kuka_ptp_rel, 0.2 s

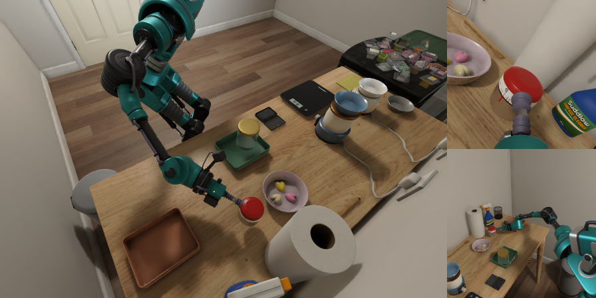R joints 73 97 -76 60 -128 -28 8, 420 -695 853, 94 -28 -18, -7 -71 70, 0. Torso joints 335. Camera 394 -907 1357, -8 60 -80, 98 18 3

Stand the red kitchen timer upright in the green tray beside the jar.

PTP_REL {A1 1.54, A2 4.15, A3 -5.79, A4 9.72, A5 13.68, A6 -1.32, A7 -13.64}
